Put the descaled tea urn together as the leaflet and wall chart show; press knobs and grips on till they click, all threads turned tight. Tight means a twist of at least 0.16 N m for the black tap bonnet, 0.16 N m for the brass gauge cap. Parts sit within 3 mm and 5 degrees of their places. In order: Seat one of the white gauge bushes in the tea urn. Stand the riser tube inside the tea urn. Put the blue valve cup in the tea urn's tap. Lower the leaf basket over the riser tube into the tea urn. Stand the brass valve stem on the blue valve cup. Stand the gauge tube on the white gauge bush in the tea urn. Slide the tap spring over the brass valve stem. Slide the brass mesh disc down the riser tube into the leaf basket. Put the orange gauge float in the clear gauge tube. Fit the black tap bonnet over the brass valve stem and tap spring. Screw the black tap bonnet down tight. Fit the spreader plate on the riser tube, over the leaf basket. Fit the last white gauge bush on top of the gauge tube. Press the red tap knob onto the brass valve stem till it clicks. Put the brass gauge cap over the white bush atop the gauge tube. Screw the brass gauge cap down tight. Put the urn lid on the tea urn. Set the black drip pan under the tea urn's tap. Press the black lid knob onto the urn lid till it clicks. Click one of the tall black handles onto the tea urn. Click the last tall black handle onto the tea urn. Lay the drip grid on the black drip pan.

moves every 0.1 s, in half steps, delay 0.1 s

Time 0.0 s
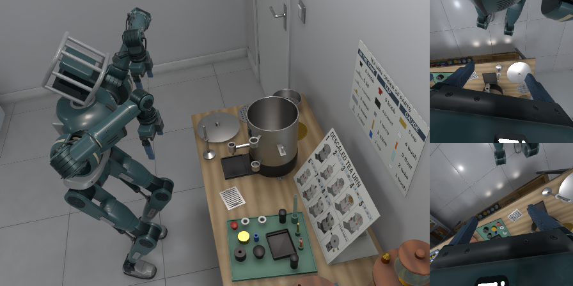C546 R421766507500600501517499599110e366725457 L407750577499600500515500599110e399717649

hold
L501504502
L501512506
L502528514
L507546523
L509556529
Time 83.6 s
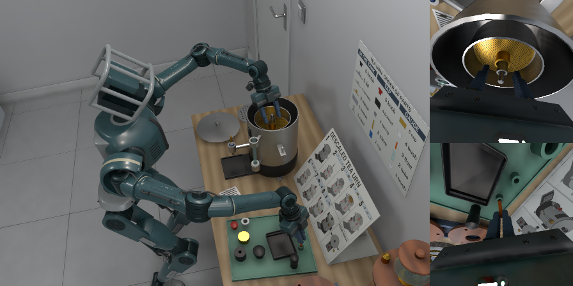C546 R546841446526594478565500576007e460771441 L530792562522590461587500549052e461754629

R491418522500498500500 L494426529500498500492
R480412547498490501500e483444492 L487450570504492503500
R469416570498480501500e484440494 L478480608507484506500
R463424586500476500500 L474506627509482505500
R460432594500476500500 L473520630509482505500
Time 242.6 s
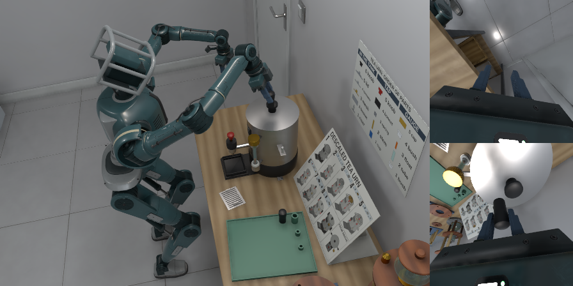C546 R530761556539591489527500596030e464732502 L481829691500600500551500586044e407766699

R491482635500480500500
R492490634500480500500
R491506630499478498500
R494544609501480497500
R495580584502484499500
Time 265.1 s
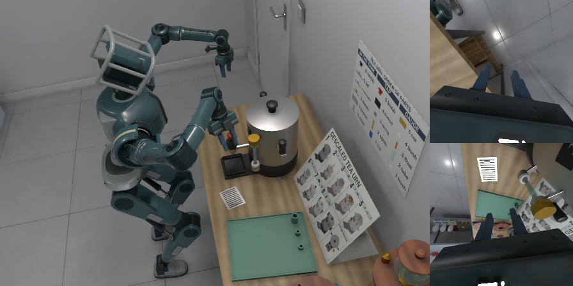C546 R485796520523590463584501554037e452738469 L481829691500600500551500586044e407766699

R463618502492524497500e540524530
R476620500494518496500e548542531
R483622501496510497500e549556528
R491612500497508499500
R496600500
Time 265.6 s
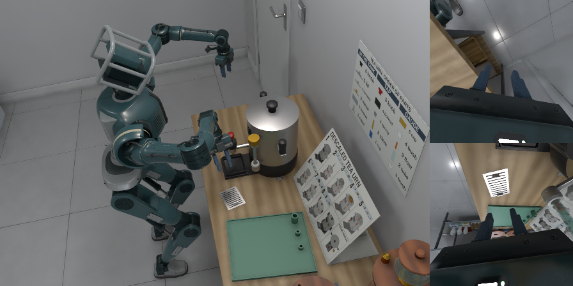C546 R478824521520587455591501542037e461746475 L481829691500600500551500586044e407766699

R500572500500504500500
R500544500
R500520500
R500506500499500498500
hold
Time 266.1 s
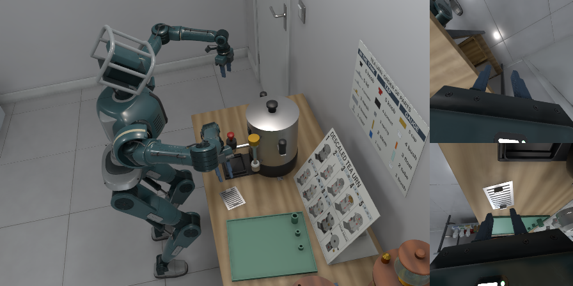C546 R478838520519586454592501539037e467755479 L481829691500600500551500586044e407766699

R500500500500500500500
hold
R500508500
R499520498
R500532496
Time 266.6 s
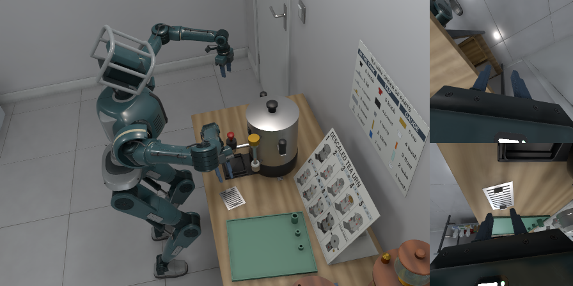C546 R478840520519586454592501539037e468756480 L481829691500600500551500586044e407766699

R502538495
R501538497
R500534500
R500532500e505534497
R500530500e505536496
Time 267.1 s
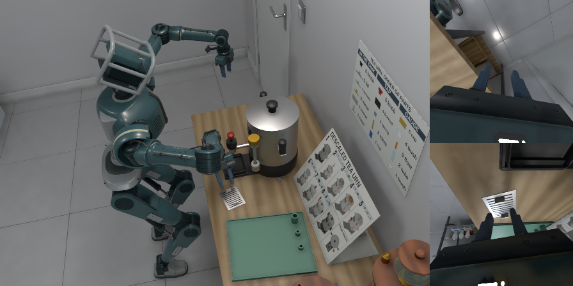C546 R478849520519586453592501539037e470763481 L481829691500600500551500586044e407766699

R502530499
R500528500 L500500500
R498526501
R500522500
R500514500
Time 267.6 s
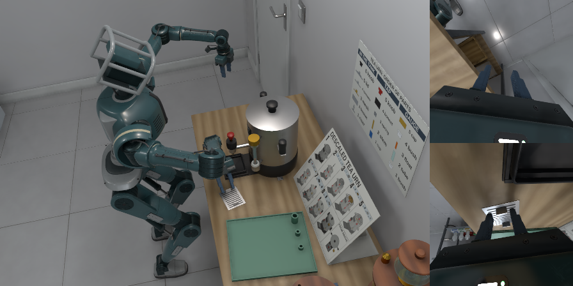C546 R478856519519586453592501539037e471769482 L481829691500600500551500586044e407766699

hold
R500500500
R500498500500500500475
hold
hold
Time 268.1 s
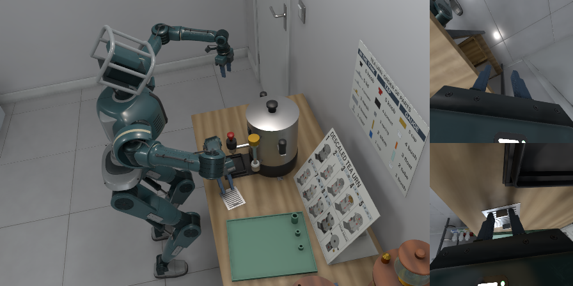C546 R478857519519586453592501539024e471769482 L481829691500600500551500586044e407766699

hold
hold
hold
R502486499
R500470500
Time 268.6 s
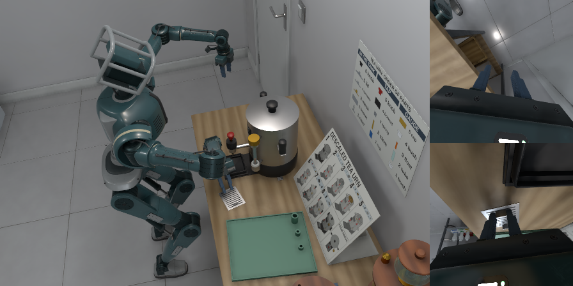C546 R478856519519586454592501539023e471768481 L481829691500600500551500586044e407766699

R498444501
R492424506
R471414523500504500500
R445424543500510500500
R428462567498514501500e528480578
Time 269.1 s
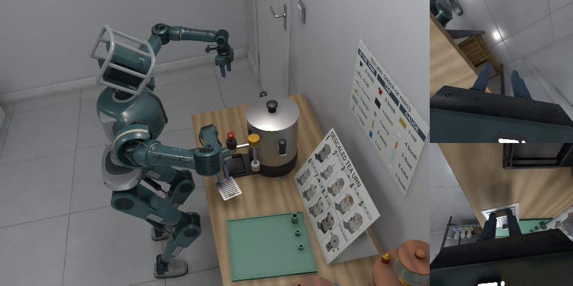C546 R474840523518587454593500538023e469761479 L481829691500600500551500586044e407766699

R425502586498516501500e539504612
R452526604498518501500e539526625
R485534613500520500500e527536624
R514534610500518500500e516536610
R530528596500514500500e506530588
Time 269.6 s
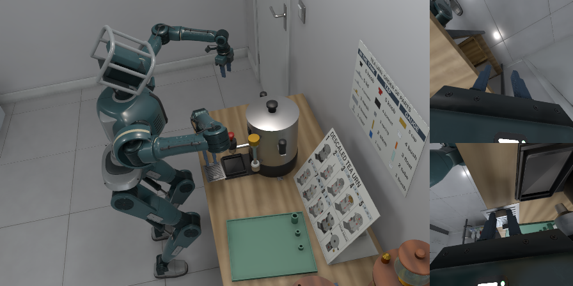C546 R463842550510586450598501521023e477764512 L481829691500600500551500586044e407766699

R531520570503510501500
R523512544502506499500
R511506519
R505502506500500500500
hold
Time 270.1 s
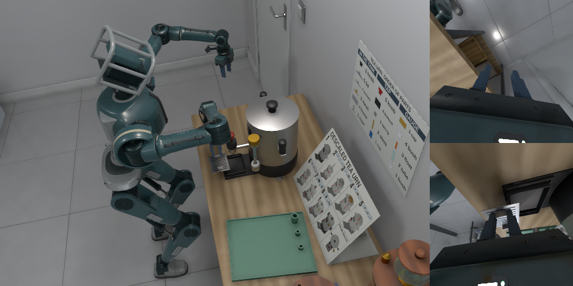C546 R468845561507586450599501516023e477768521 L481829691500600500551500586044e407766699

hold
R509502500
R520504504
R536506505
R548506508499502498500
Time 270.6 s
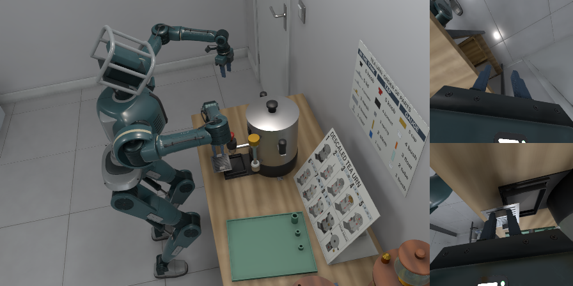C546 R471846561507586450599502516023e477768520 L481829691500600500551500586044e407766699

R553506508
R551506509
R541506507
R529504504
R514502502
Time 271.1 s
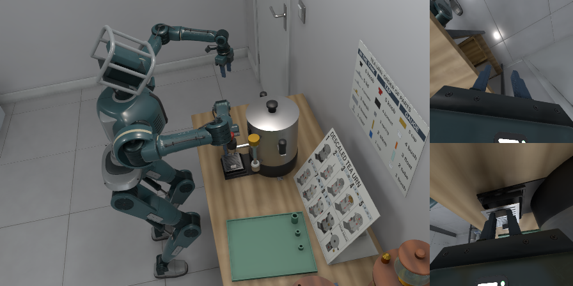C546 R484848563507586450599501515023e477770522 L481829691500600500551500586044e407766699

hold
hold
hold
R500500500499500498500
R501502497495500498500
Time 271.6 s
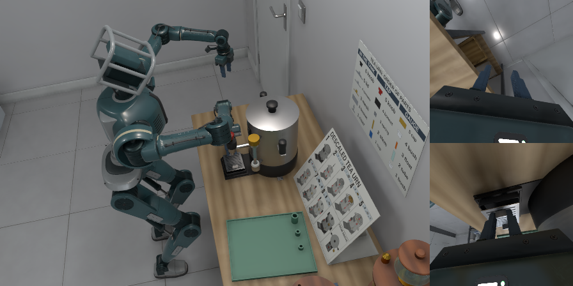C546 R484848563508586450599500515023e477770522 L481829691500600500551500586044e407766699

R500504496490500498500
R500506496486500498500
R501508497488500499500
R501508497
R500510500
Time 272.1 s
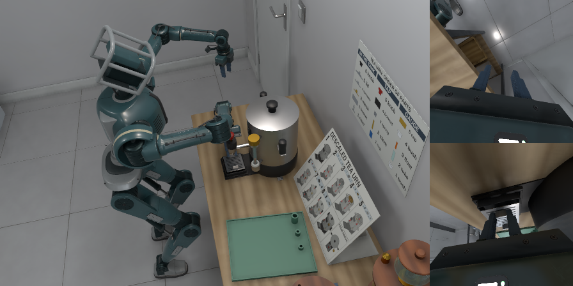C546 R484849562509581443599500515023e477771526 L481829691500600500551500586044e407766699

R500510500
R499508503
R500504504
R498502505
R498500505
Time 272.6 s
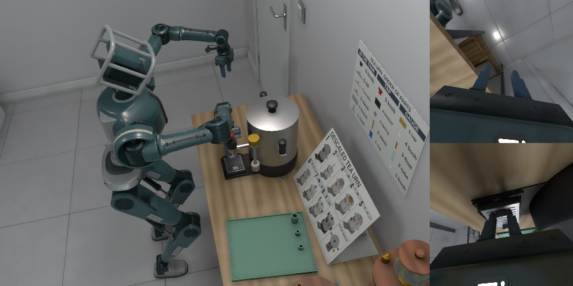C546 R484851563509582443599500515023e477773527 L481829691500600500551500586044e407766699

R498500505
R499498507
R499498507
R499500507
R499500507
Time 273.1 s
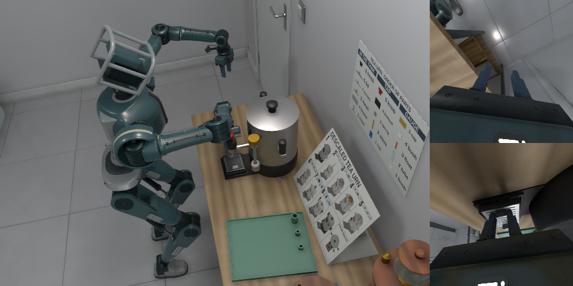C546 R484851564508581442599500515023e476773529 L481829691500600500551500586044e407766699

R500500500500500500500
hold
hold
hold
hold
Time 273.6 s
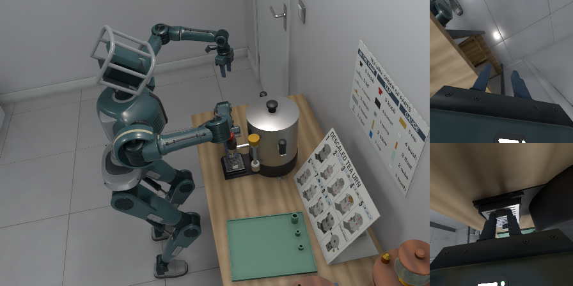C546 R484851564509581442599500515023e476773529 L481829691500600500551500586044e407766699

hold
R500500500503500501500
R499500498504500500500
R501500497507500501500
R501500497509500500500
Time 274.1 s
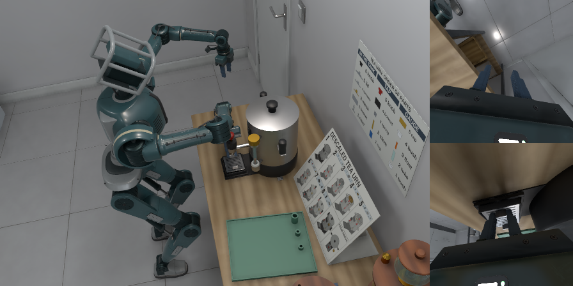C546 R484852564508583445599500515023e477773527 L481829691500600500551500586044e407766699

R501502497510500502500
R501502497510500502500
R500502496
R500502496502500499514
hold
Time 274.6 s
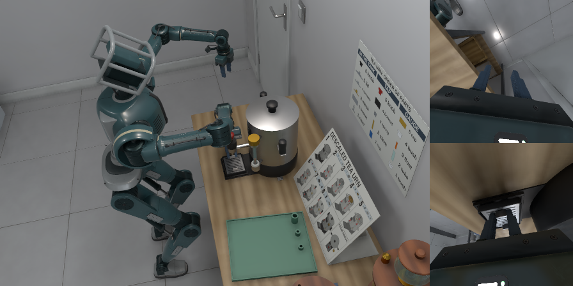C546 R484852563507586450599500515023e477773522 L481829691500600500551500586044e407766699

hold
hold
hold
hold
R500486500
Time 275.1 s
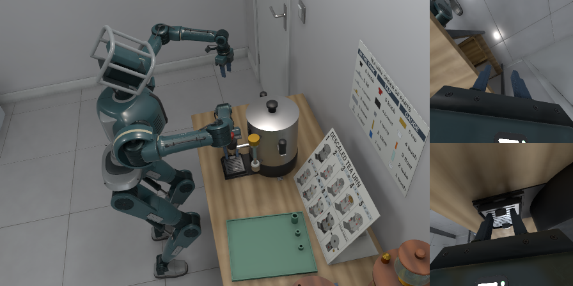C546 R484852563508586450599500515037e477773522 L481829691500600500551500586044e407766699

R500472500
R500458504
R497450512
R497444517
R498440519
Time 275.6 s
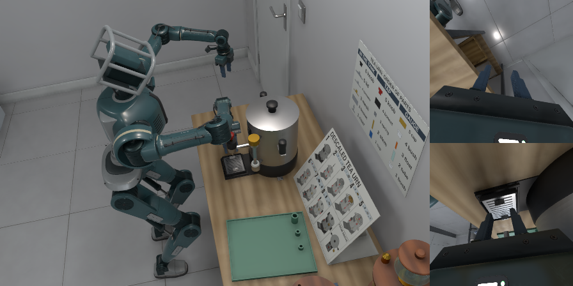C546 R484841565508586450599500515037e477767522 L481829691500600500551500586044e407766699

R499428512e491450504
R498414505e484424503
R499396498e473402499
R498384496e465398496
R499380485e461404483
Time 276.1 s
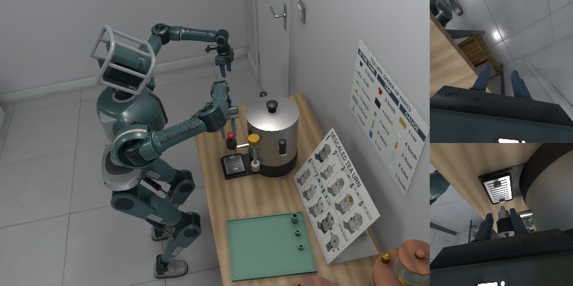C546 R484817566508587451599500515037e472747522 L481829691500600500551500586044e407766699

R500384467501502502523e455406466
R499408436507508501500e460426428
R497434409514514502500e470456388
R498464388519518502500e474484364
R499484381519518502500
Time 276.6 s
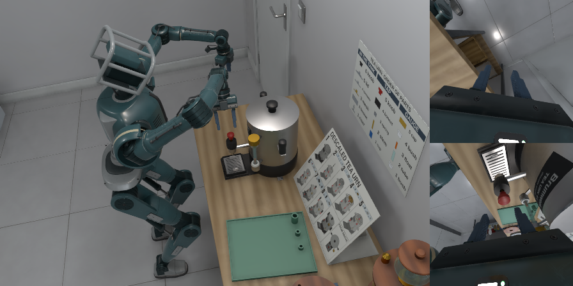C546 R483796548503591458600500507060e462731500 L481829691500600500551500586044e407766699

R506502380518518500500
R513512381518518500500
R526524386518520500500
R540534393517520499500e461550403
R554544404517518499500e467550425
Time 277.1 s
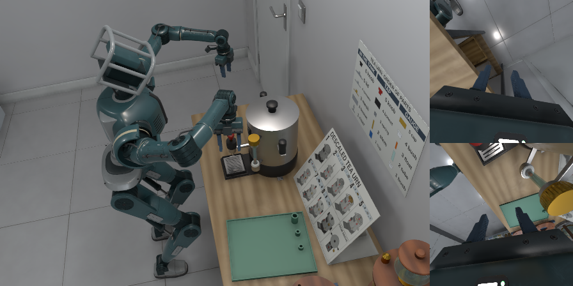C546 R488800518497597475599500490060e452741467 L481829691500600500551500586044e407766699

R563550413517518499500e475550443
R569558417516518497500e484550457
R573560419515518495500
R572562422517516494500
R571562425517516494500
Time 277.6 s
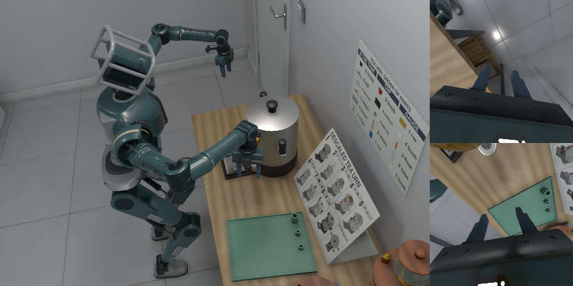C546 R506815496497600491597501474060e448754456 L481829691500600500551500586044e407766699

R563564433515516495500e502548486
R554564446513514494500
R533552467507508497500
R516536486
R504518500501500497500
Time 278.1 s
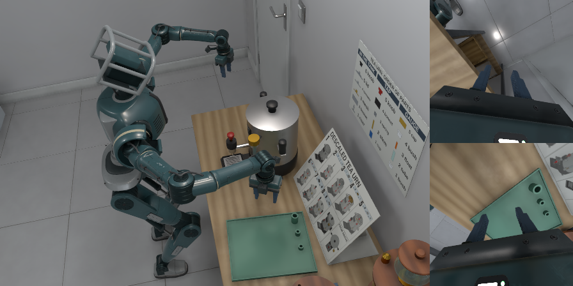C546 R517829483499600500594501465060e449762454 L481829691500600500551500586044e407766699

R503506501
hold
hold
hold
hold
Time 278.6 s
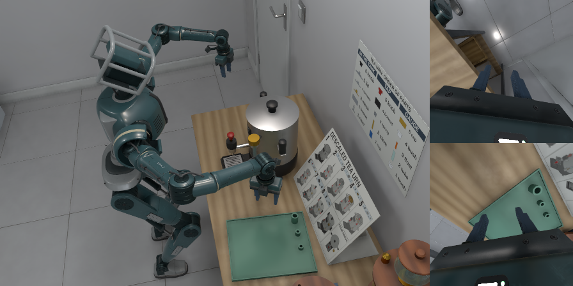C546 R517830484500600500594500465060e449763454 L481829691500600500551500586044e407766699

hold
hold
hold
hold
hold
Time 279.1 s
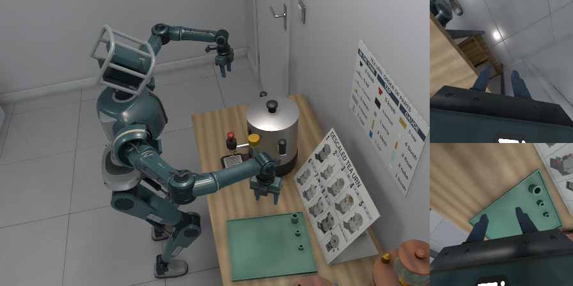C546 R517830484500600500594500465060e449763454 L481829691500600500551500586044e407766699

hold
hold
hold
hold
hold
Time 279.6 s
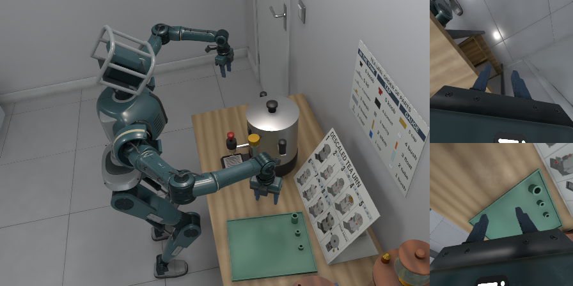C546 R517830484500600500594500465060e449763454 L481829691500600500551500586044e407766699

done
